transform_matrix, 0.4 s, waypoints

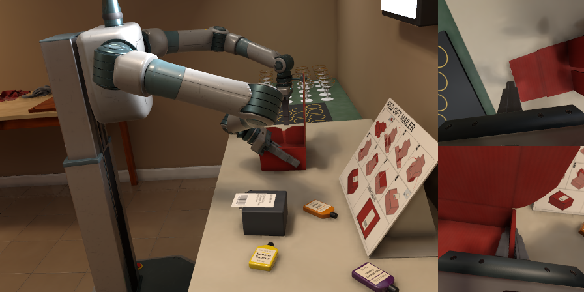R 607 -109 32, 78 -18 -60, -23 -97 0, 9. L 665 311 38, 0 -1 -100, -36 -93 1, 0. Base. Camera 321 -1438 632, 2 93 -36, 99 -6 -11
right matrix: 0.587 -0.232 0.775 0.607 -0.141 -0.973 -0.185 -0.109 0.797 -0.001 -0.604 0.032; gripper: 0.009
left matrix: 0.934 -0.357 0.002 0.665 -0.357 -0.934 -0.006 0.311 0.004 0.005 -1.000 0.038; gripper: 0.000
base: 0.000 0.000 0.000

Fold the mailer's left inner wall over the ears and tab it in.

right matrix: 0.559 -0.244 0.793 0.609 -0.140 -0.970 -0.200 -0.109 0.818 0.001 -0.576 0.028; gripper: 0.006
left matrix: 0.933 -0.361 -0.003 0.666 -0.361 -0.933 0.001 0.316 -0.003 0.000 -1.000 0.032
base: 0.000 0.000 0.001
